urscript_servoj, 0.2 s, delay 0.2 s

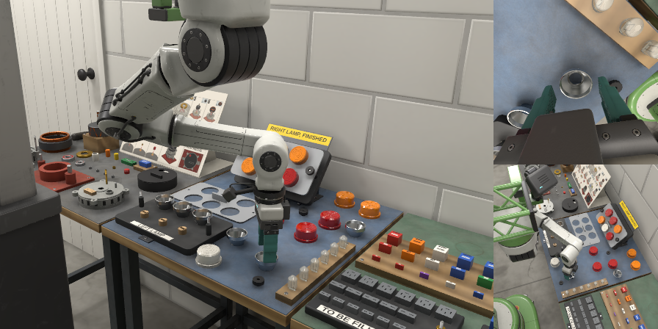R joints -87 65 126 130 -48 -82 -10, 534 44 51, 0 0 -100, -70 -71 0, 67. Torso joints 520. Base. Camera -261 -526 613, 73 59 -35, 63 -78 2
servoj([-1.5269, 1.1415, 2.2044, 2.2731, -0.8327, -1.4286, -0.1698])
rq_move(73)
set_torso([0.520])
set_base([0.000, 0.000, 0.0000])

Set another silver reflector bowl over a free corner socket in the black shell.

servoj([-1.5270, 1.1146, 2.2510, 2.2120, -0.7898, -1.3815, -0.1530])
set_base([0.000, 0.000, -0.0001])
